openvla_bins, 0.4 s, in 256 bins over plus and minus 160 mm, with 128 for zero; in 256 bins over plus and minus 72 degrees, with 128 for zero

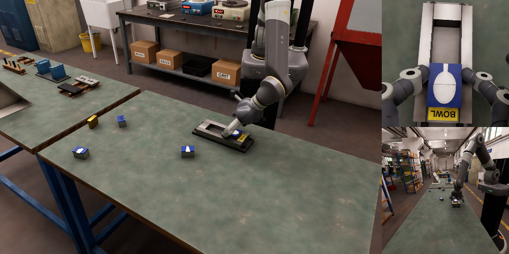R 160 7 1132, -45 52 73, 56 -48 68, 46, tips 0 -36 176, 30 95 176, 0 34 179, -30 95 176. Camera 708, -2 -83 -56

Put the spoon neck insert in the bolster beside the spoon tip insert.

124 115 117 128 127 127 109 128 118 128 128 138 123 128 139 128 128 138 123
